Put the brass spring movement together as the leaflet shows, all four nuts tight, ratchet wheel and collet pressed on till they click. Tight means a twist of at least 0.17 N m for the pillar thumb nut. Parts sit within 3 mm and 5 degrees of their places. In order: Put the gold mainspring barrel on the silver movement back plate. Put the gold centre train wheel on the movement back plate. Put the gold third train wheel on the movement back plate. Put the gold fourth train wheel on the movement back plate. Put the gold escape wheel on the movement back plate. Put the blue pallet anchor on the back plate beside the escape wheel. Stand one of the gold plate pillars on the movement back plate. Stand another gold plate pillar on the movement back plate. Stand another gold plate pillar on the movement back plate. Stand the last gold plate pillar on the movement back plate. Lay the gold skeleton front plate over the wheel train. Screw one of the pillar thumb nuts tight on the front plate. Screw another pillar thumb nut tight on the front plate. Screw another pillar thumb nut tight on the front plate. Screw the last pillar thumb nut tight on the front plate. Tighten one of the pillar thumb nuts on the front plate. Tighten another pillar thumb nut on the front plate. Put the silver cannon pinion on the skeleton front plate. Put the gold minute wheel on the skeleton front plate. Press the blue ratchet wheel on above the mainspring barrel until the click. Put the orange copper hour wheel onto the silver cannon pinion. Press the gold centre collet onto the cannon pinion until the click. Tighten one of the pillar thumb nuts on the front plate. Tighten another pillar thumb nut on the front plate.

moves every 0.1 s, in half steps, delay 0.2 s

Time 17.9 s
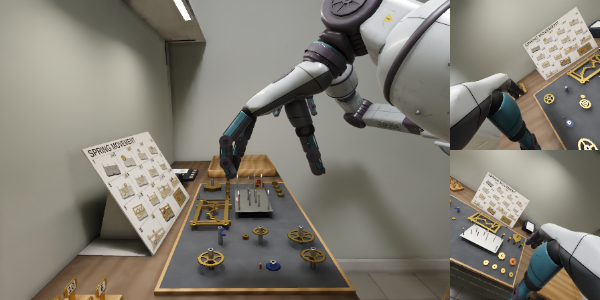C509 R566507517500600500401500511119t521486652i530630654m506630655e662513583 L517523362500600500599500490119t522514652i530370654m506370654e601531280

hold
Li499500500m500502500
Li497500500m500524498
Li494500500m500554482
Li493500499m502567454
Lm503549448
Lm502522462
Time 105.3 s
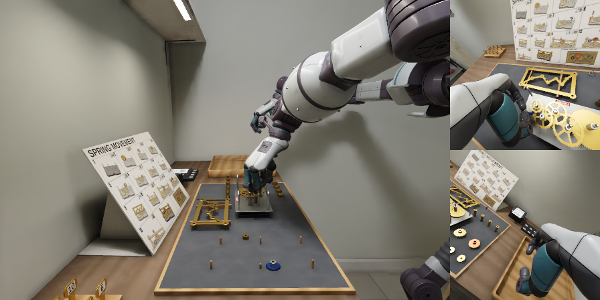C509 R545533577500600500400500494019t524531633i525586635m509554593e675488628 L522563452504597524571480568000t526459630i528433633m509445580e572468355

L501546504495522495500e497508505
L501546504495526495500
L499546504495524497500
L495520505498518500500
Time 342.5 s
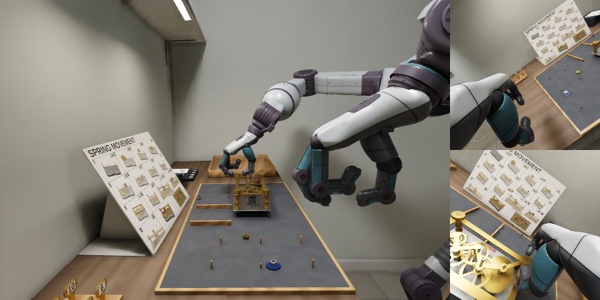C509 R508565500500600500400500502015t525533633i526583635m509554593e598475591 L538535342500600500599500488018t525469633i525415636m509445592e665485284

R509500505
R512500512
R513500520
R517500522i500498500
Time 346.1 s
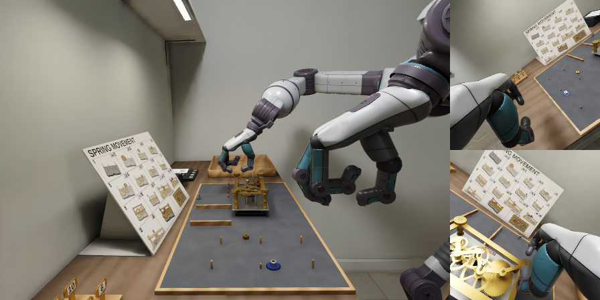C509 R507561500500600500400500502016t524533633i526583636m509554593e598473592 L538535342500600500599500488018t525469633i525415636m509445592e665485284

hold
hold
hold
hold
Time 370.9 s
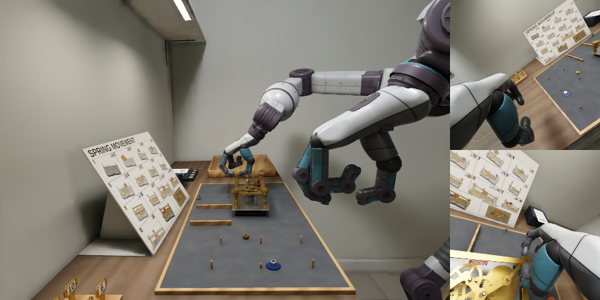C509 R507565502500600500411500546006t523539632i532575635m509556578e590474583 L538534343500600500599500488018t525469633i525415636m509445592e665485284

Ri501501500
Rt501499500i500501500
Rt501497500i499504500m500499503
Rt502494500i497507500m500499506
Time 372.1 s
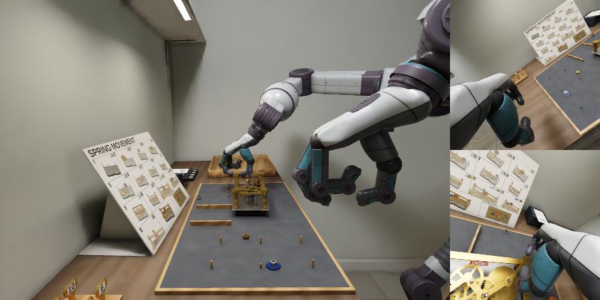C509 R507565502500600500412500547016t524533633i526584635m509554592e590474582 L538535342500600500599500488018t525469633i525415636m509445592e665485284

R498498500500468500500
R496494501500438500500e536494543
R497494505498426502500
R499496504496424501500e545494548
R498498502498424500500
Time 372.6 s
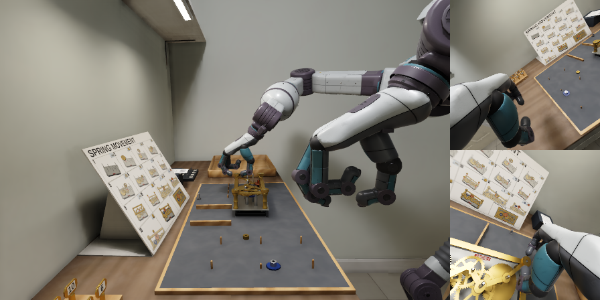C509 R507565501501600501404501526015t524533633i526584635m509554593e594474586 L538535342500600500599500488018t525469633i525415636m509445592e665485284

R496500499498430500500
R496502499496456501500
hold
hold
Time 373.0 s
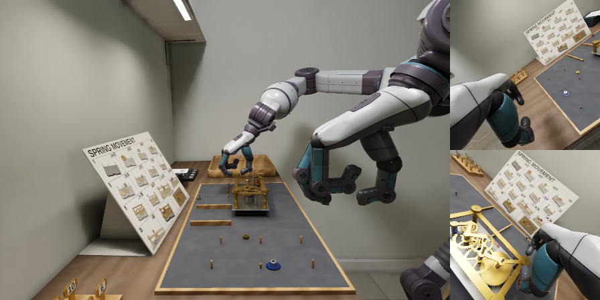C509 R506565502500600501405501468015t524533633i526584635m509554593e601472594 L538535342500600500599500488018t525469633i525415636m509445592e665485284

hold
hold
R502502500t500503500i500497500
R502506500t500505500i500495500
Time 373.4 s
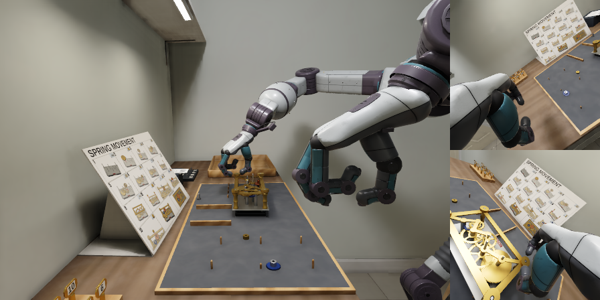C509 R506565502500600500406500466015t524533633i526584635m509554593e601473595 L538535342500600500599500488018t525469633i525415636m509445592e665485284

hold
Ri501495500
Rt500497500i501495500
Rt500501498i500497498m500500499
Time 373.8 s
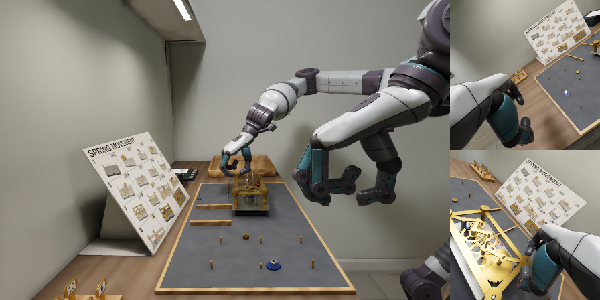C509 R506565502500600500406500466010t524536634i526579635m509554593e602473595 L538535342500600500599500488018t525469633i525415636m509445592e665485284

Rt501510495i502490494m500500497
Rt502519491i503484490m500499496
Rt502520491i503482490m500500496
Rt503520492i504481491m500500496
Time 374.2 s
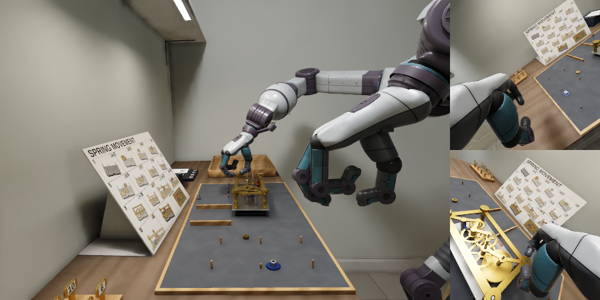C509 R506566502500600500406500466008t524537632i527576634m509554591e601473595 L538535342500600500599500488018t525469633i525415636m509445592e665485284

R500498500m500500496
Rm500500496
R502500500500502500500i499481490m500500496
R502500498500522500500e493496493
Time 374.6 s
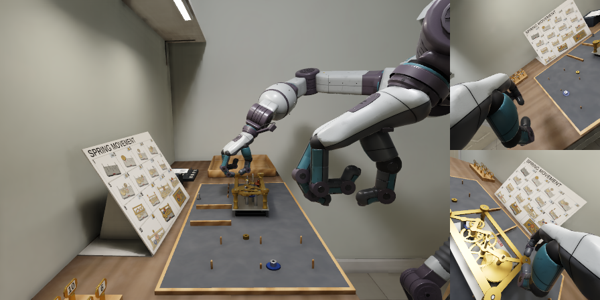C509 R506565502500600500406500466005t523539632i533575635m509554586e602473595 L538535342500600500599500488018t525469633i525415636m509445592e665485284

R504500497500544500500t505519491m500500496
R502500500500554500500
R502500500502552500500
R502500498502534502500t507519491i498481489m500501498
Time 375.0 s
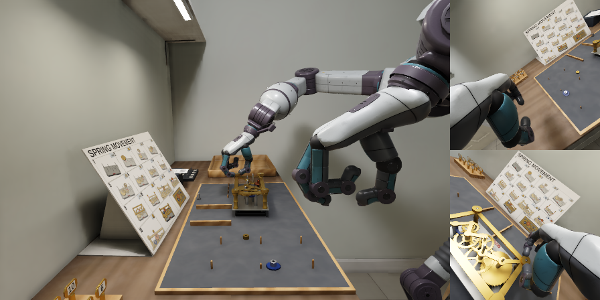C509 R506565502501600499401500487005t521539632i532575635m509554581e599474593 L538535342500600500599500488018t525469633i525415636m509445592e665486284

hold
R500500500
Rt509519491m500501499
R500500498500506500500
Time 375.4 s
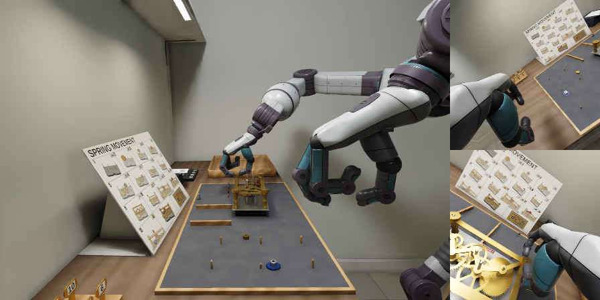C509 R507565502500600500400500507005t521540632i533575635m509555579e598474591 L538535342500600500599500488018t525469633i525415636m509445592e665486284

R502500498500540500500e476498473
R502500498500568500500
R501500496502552500500
hold
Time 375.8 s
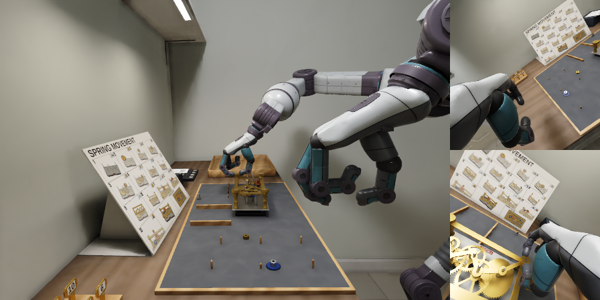C509 R507565502500600499402500519006t522539632i533575635m509556578e596474589 L538534343500600500599500488018t525469633i525415636m509445592e665486284

Rt509519491
hold
Rt508515493i497482489
Rt502505498i498495498
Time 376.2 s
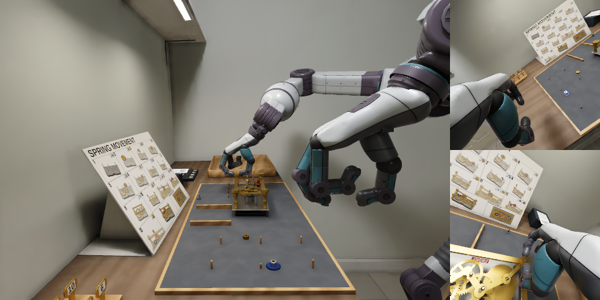C509 R507565502500600500408500540006t522539632i533575635m509556578e592475584 L538535343500600500599500488018t525469633i525415636m509445592e665486284

Rt499500500i500500501
Rt500499500i501501500
hold
Rt501499500i500500499
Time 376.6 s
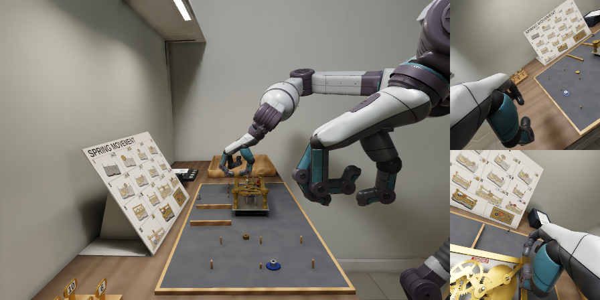C509 R507565502500600500408500540008t520538633i533576636m509556578e592474584 L538535342500600500599500488018t525469633i525415636m509445592e665486284

Rt502497500i499504500m500499504
Rt503494502i497507500m500499506
Rt504494501i495508500m500500507
Rt502497500i495504500m500500508
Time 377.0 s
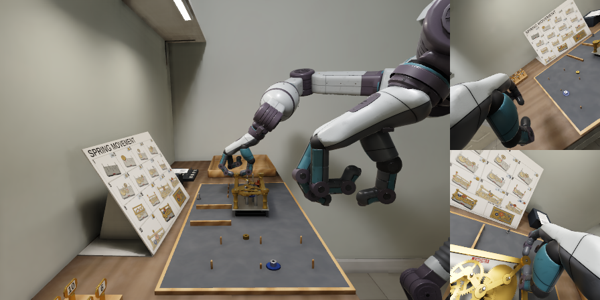C509 R507565502500600500408500540013t522535633i533580635m509555582e592475584 L538535342500600500599500488018t525469633i525415636m509445592e665486284

Rt501501499i495500500m500500507
Rm500499506
Ri498499500
Rm500500502
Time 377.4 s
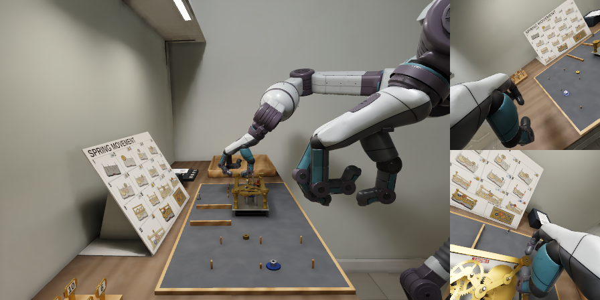C509 R507565502500600500408500540016t524533633i527583635m509555591e592475584 L538535342500600500599500488018t525469633i525415636m509445592e665486284

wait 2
R498498500500462500500
R496494501500424500500e543494548
R497494505498414500500
R498496502496418501500e537478535
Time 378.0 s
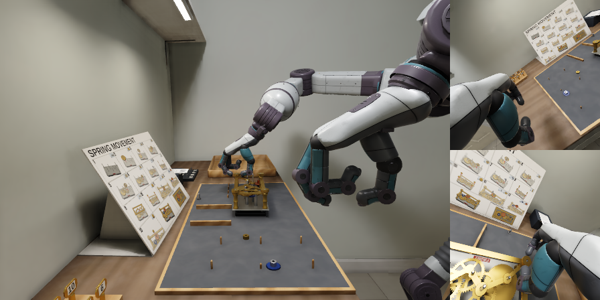C509 R507565501500600501403500522015t524533633i526583635m509554592e596474589 L538535342500600500599500488018t525469633i525415636m509445592e665486284

R496498501496442501500
R496498501498474500500
hold
hold
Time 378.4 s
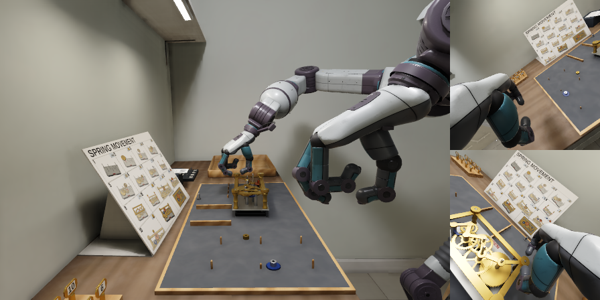C509 R506564502500600501404500473015t524533633i526583635m509555592e600471593 L538534343500600500599500488018t525469633i525415636m509445592e665485284

R500498500498500500500
hold
hold
hold
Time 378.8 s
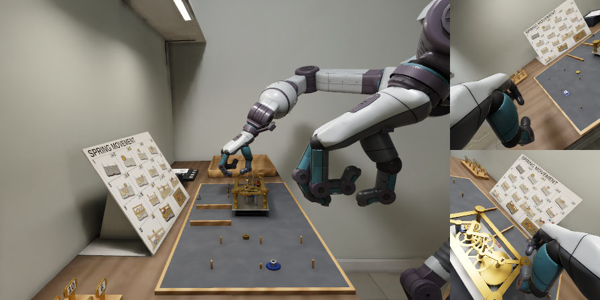C509 R506564502500600500404500472015t524533633i526583635m509555592e601471593 L538535342500600500599500488018t525469633i525415636m509445592e665485284

R502502500t500501500i500498500
R502504500t500504500i501495500
R502504500
Rt500504500i501495500
Rt500498500i500495500
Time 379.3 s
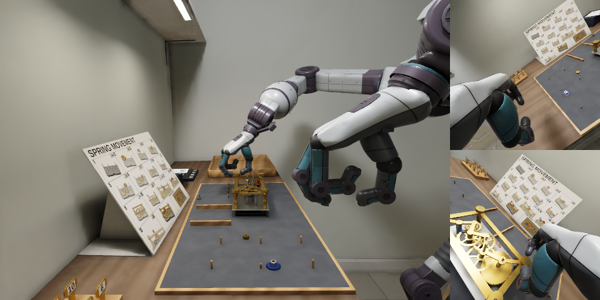C509 R506565502500600500404500472012t524535633i526580635m509555592e601471594 L538535342500600500599500488018t525469633i525415636m509445592e665485284

Rt501505498i501493497m500500499
Rt501513494i502486492m500499496
Rt502520491i504481489
Rm500500496
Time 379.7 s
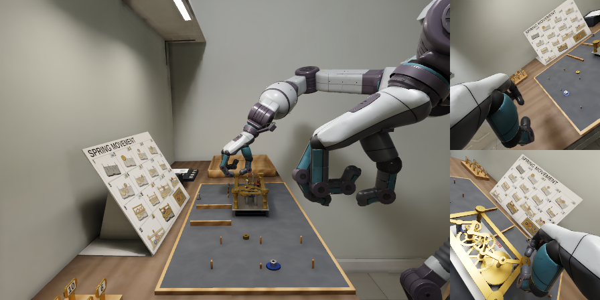C509 R506565501500600500404500472009t524537633i527577635m509555592e601471593 L538535342500600500599500488018t525469633i525415636m509445592e665485284

Rt502520491i503480489m500500496
R500500500t502520491m500500496
Rm500500496
R500500498500504500500t506520491i493483490m500500496
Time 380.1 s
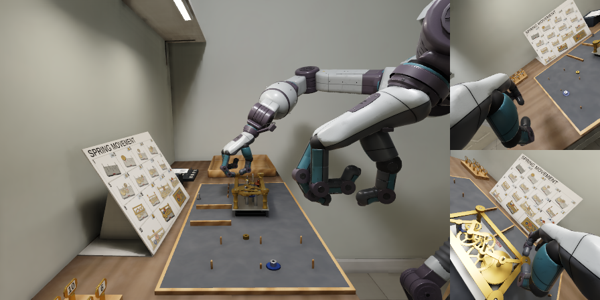C509 R506565502501600500404501473004t522539632i538573634m509554586e601471594 L538535343500600500599500488018t525469633i525415636m509445592e665485284

R500500500500522500500t508516493i491487492m500500496
R500500500500544502500t508512496i492489494m500500496e486502486
R501502504500554502500t507514494
R500502502500552502500t507516493i501484491m500501498
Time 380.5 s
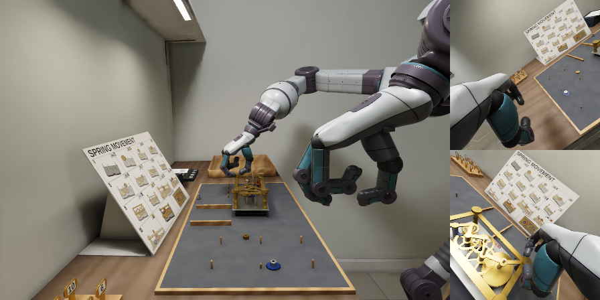C509 R507565501501600500401501483006t522539632i529576635m509554581e600471593 L538535342500600500599500488018t525469633i525415636m509445592e665485284

R501502504500534502500t507518492i503482490m500502499
Rt506521490i503480488
Rt507521490
hold
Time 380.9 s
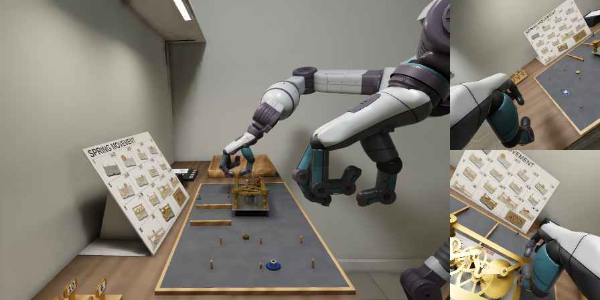C509 R507565501500600500401500513007t523538632i530575635m509556579e596472589 L538535342500600500599500488018t525469633i525415636m509445592e665485284

R500502500500504500500i497480488
R500502498500524500500
R500502498502540500500e476498473
R500502500502532500500
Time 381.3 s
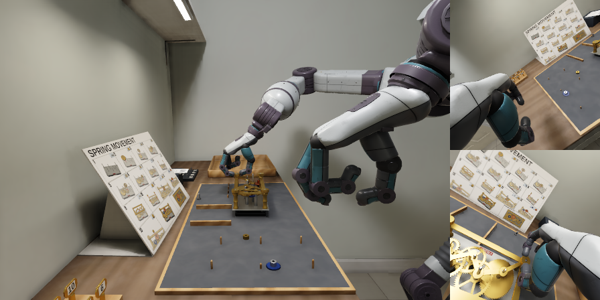C509 R507565502500600500401500517007t524539632i532575635m509556579e596472589 L538535343500600500599500488018t525469633i525415636m509445592e665485284

hold
hold
hold
Rt505511496i500489495
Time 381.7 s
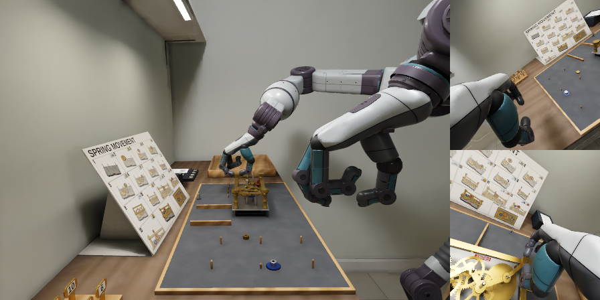C509 R507565501501600500406501534007t521539632i530575635m509556579e592472585 L538535342500600500599500488018t525469633i525415636m509445592e665485284

Rt499500500i500499500
Rt500499500i500501500
Rt500499500
Rt501499500
Rt501499500i500500499
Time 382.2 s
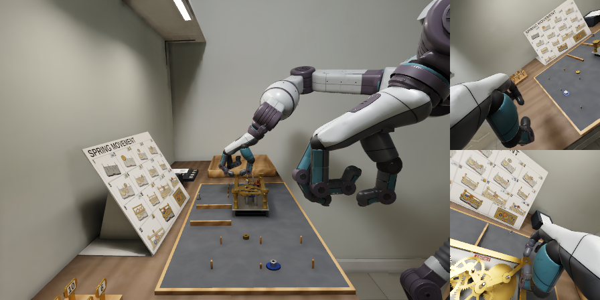C509 R507565501500600500406500534009t521537632i530577636m509556579e592472585 L538535342500600500599500488018t525469633i525415636m509445592e665485284

Rt501495500i500504500m500500501
Rt502494500i498507499m500499506
R500500500t502494501i497507500m500498509
Rt502499501i497503500m500498509
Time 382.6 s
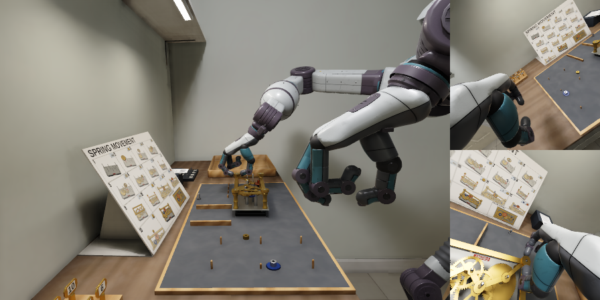C509 R507565502500600500406500534015t522533632i530581635m509556580e592472585 L538535342500600500599500488018t525469633i525415636m509445592e665485284

Rt501502501i497500500m500500507
Rm500500505
Ri499499500
hold
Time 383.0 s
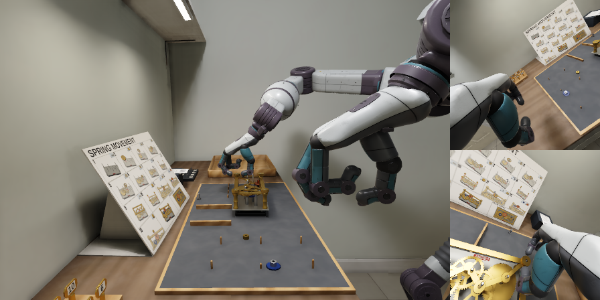C509 R507565502500600500406500534016t524532634i526584635m509554591e592472585 L538535342500600500599500488018t525469633i525415636m509445592e665485284

Rm500500501
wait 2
R498498500500462500500
R496494501498424500500e543492546
R497494505498416500500
R498496502498420500500e530478530
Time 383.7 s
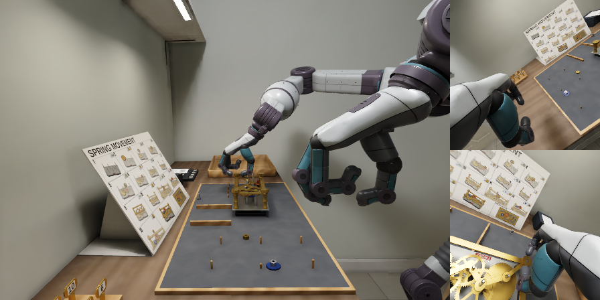C509 R507565501501600501403500524015t524533634i526583635m509554593e594472586 L538535342500600500599500488018t525469633i525415636m509445592e665485284

R498504502498440500500
R496498501496472501500e511490509
R498496500
hold
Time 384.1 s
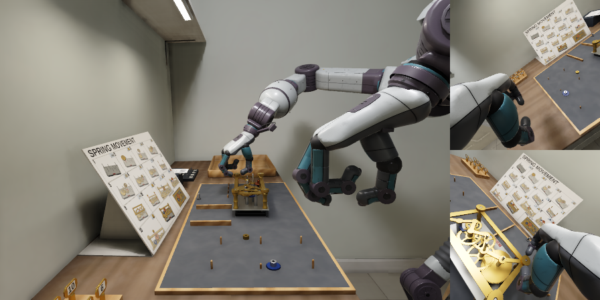C509 R506565502500600501406500467015t524533634i526583635m509554593e601468593 L538535343500600500599500488018t525469633i525415636m509445592e665485284

hold
hold
hold
hold
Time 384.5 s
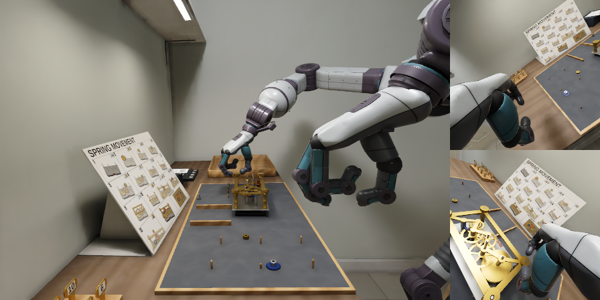C509 R506564502500600500406500466015t524533634i526583635m509554593e601468593 L538535342500600500599500488018t525469633i525415636m509445592e665485284

R500504500t500503500i500497500
R502506500t500505500i500495500
R502506500
Ri500495500
Rt500497500i500499500
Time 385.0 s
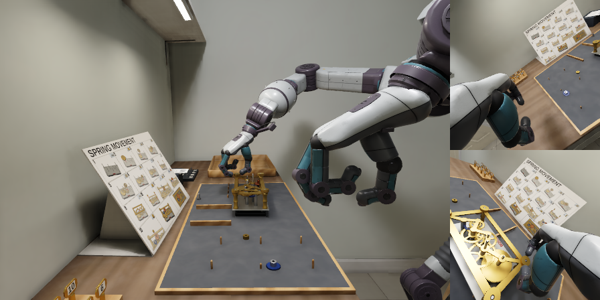C509 R506565502500600500406500466011t524536634i526580635m509554593e601469593 L538535342500600500599500488018t525469633i525415636m509445592e665485284

Rt501505497i501492497m500500498
Rt502514493i503485492m500499496
Rt503520490i504481489
Rt503518492m500500496
Rt503519492i504480491m500500496
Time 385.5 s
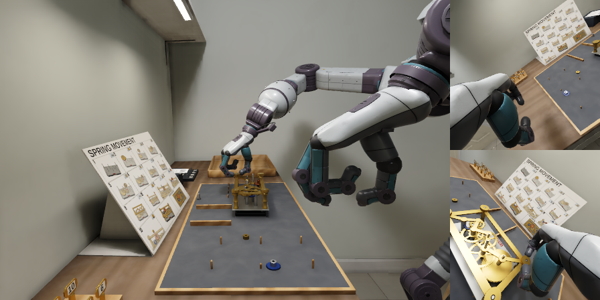C509 R506566502501600500406500466007t524538632i526577634m509554590e601469593 L538535342500600500599500488018t525469633i525415636m509445592e665485284

Rm500500496
Ri501480490m500500496
R502500498500502502500i496483491m500500496
R502500500500522502500t504519491i494483490m500500496
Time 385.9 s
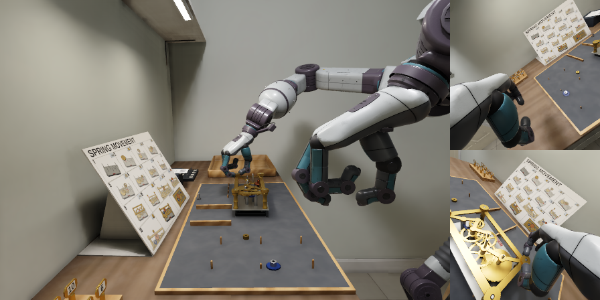C509 R506565502501600500406500466005t523539632i536574635m509553585e601469593 L538535342500600500599500488018t525469633i525415636m509445592e665485284

R499500504500544500500t506519491m500500497
R499500504500556500500t508519491m500501497e481500480
R497500505500554500500
R495498507502534500500t505520490i494484491m500502499
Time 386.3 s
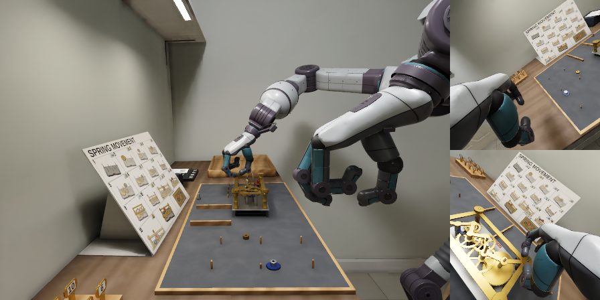C509 R507565501500600499401500486002t521541632i537572634m509554581e598470591 L538535342500600500599500488018t525469633i525415636m509445592e665485284

R495498509502514500500
Rt505520490i496482490m500501499
Rt502518492i503483491
hold
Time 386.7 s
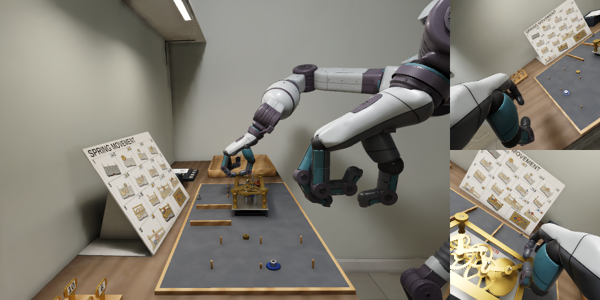C509 R507566500500600501400500506000t526549629i528564631m509556579e596470588 L538535342500600500599500488018t525469633i525415636m509445592e665485284

Ri502488494
Rt500508496i501495497m500499503
Rt499495501i498509502m500498509
R498504512t498485502i497518503m500500510
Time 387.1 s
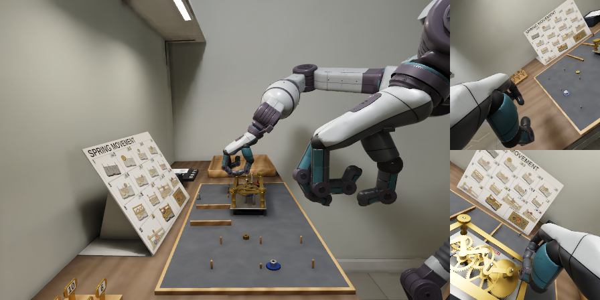C509 R507565500500600500400500506000t526549631i528564632m509556578e596469588 L538535342500600500599500488018t525469633i525415636m509445592e665485284

Rt498484503i497519504m499501509
Rt498486503i497518504m499500507
Rt499495501i498508501
Rt500499500i500501500
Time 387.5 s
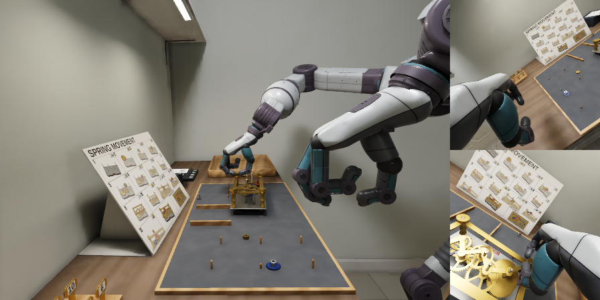C509 R507565502500600500400500507012t524536633i526581635m509555589e597470589 L538535342500600500599500488018t525469633i525415636m509445592e665485284

hold
Ri500498500
hold
hold
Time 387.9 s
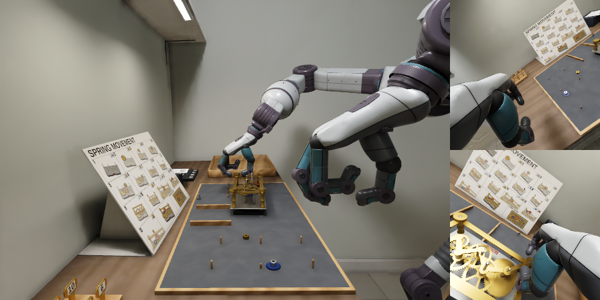C509 R507565502500600500400500507015t524533633i526584635m508554593e597470589 L538535342500600500599500488018t525469633i525415636m509445592e665485284

R498496500500476500500
R498494500500454500500
R498494502498444500500
R498498500498448500500
